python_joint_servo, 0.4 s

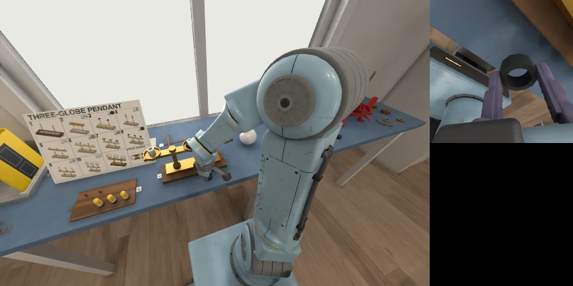R joints 22 8 42 139 -21 40 -35, 346 86 910, 1 0 -100, 80 -60 1, 37. Torso joints 437. Base. Camera 19 158 1429, 69 -23 -69, -32 -95 0
arm.servo_j([0.384, 0.142, 0.736, 2.431, -0.359, 0.703, -0.616])
arm.gripper.move(0.037)
torso.move(0.437)
base.move(0.000, 0.000, 0.000)

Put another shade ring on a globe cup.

arm.servo_j([0.470, -0.043, 0.754, 2.273, -0.245, 1.049, -1.285])
arm.gripper.move(0.019)
